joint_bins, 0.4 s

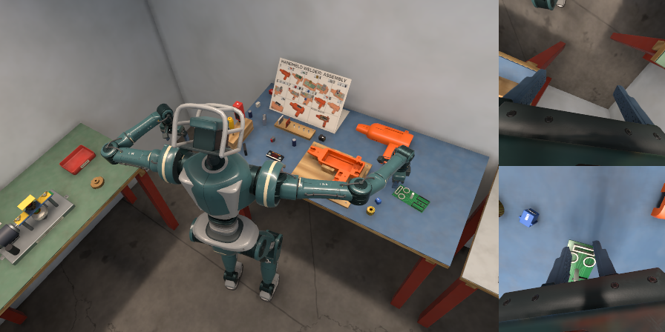R joints 68 81 -76 56 -89 81 -121, 370 -684 67, 0 -1 -100, 100 9 0, 35. L joints 132 97 -125 130 -89 98 -146, 299 386 154, 1 0 -100, 1 100 0, 110. Torso joints 425. Base. Camera -641 -509 1471, 53 29 -80, 33 -94 -12

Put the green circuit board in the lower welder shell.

134 133 131 122 108 125 120 82 128 128 128 128 128 128 128 255 128 128 128 128
